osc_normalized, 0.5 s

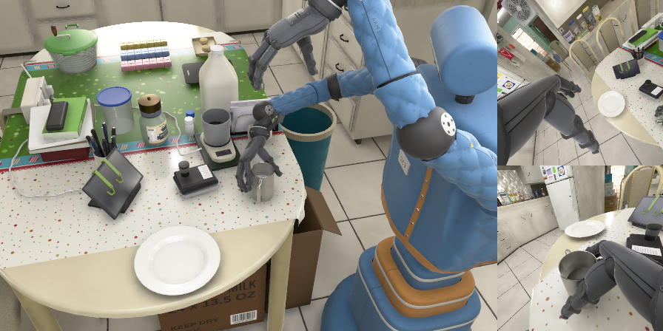R 493 -233 59, -25 66 -71, 93 36 0, 96, tips 17 -13 122, 29 106 123, 6 107 125, -18 107 121. L 524 2 570, 0 0 -100, -100 0 0, 96, tips 17 13 122, 29 -106 123, 6 -107 125, -18 -107 121. Camera 766 751 1025, -17 -73 -66, -98 22 0

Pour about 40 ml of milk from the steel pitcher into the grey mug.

[0.000, 0.000, 0.000, 0.000, 0.000, 0.000, -0.71, 0.001, 0.074, 0.012, -0.009, -0.060, 0.006, 0.000, -0.062, 0.000, 0.003, -0.064, 0.000, 0.000, 0.000, 0.000, 0.000, 0.000, 0.000, -1.00, 0.000, 0.000, 0.000, 0.000, 0.000, 0.000, 0.000, 0.000, 0.000, 0.000, 0.000, 0.000]
